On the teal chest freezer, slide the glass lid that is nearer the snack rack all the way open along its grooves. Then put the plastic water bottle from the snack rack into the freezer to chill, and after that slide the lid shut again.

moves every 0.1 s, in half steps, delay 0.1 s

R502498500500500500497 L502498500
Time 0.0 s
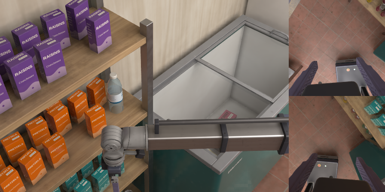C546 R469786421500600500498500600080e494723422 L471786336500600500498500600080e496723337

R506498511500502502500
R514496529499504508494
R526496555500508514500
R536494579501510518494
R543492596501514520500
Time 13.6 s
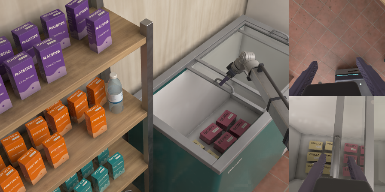C546 R596862623470591528569500572044e620804580 L471867336500600500498500600080e496804337

R500460498e500464502 L500462498e500464500
R500454498e500458500 L500454498e500458500
R500446498e502454498 L500448498e500454500
R500440498e503452496 L500442498e500452500
R500436498e505452495 L500438498e500452500
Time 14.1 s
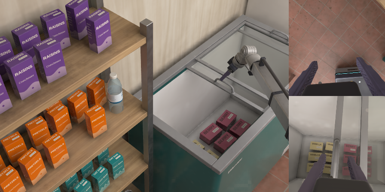C546 R596851623470591529569500572044e620795580 L471856336500600500498500600080e496795337

R500438498e503452496 L500438498e500452500
R502440498e502454498 L500438498e500454500
R500442498e500452500 L500440498e500452500
R500438498e500452498 L500436498e500452500
R500438498e500452498 L500438498e500452500
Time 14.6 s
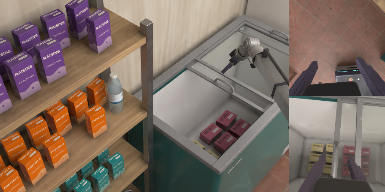C546 R596838623469590529569500572044e621783579 L471844336500600500498500600080e496783337

R500440498e500452500 L500438498e500452500
R500440498e500452500 L500438498e502452500
R500440498e500452500 L500436498e502452500
R500440498e500452500 L500438498e502452500
R500438498e500452500 L500436498e502452500
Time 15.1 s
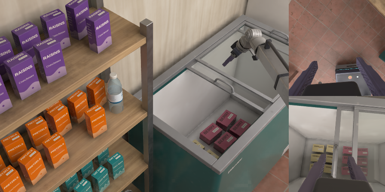C546 R596826623469590530569500572044e621770579 L471832336500600500498500600080e496770337

R500438498e500452498 L500436498e502452500
R500442498e500452500 L500440498e502452500
R500442498e500452502 L500438498e502452500
R500442498e500452500 L500438498e502452500
R500438498e502452498 L500436498e502452500
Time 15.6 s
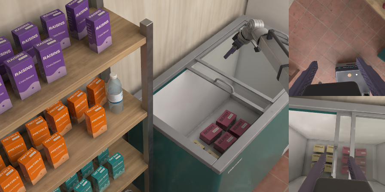C546 R596814623469590529569500572044e621758580 L471820336500600500498500600080e496758337

R500438498e500452498 L500436498e502452500
R500440498e500452500 L500438498e502452500
R500440498e500454500 L500438498e502454500
R500440498e500452500 L500438498e502452500
R500440498e500452500 L501438496e502452500
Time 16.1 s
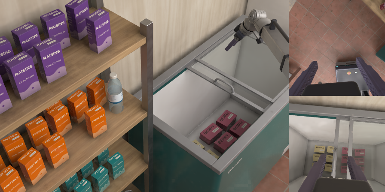C546 R596801623469590530569500572044e621745579 L471807336500600500498500600080e496745337

R500440498e500452498 L503438496e502452500
R500440498e500452500 L500438498e502452500
R501440496e500452498 L500438498e500452500
R501442496e500452500 L500440498e500452500
R500444498e498452502 L500444498e502452500
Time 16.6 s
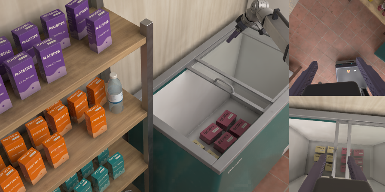C546 R596788623469590529569500572044e621733579 L471794336500600500498500600080e496733337

R500452498e495452505 L500450498e500452500
R500462498e495462505 L500460498e500462500
R500474498e498474502 L500474498e500474500
R500484498e500486500 L500486498e500486500
hold
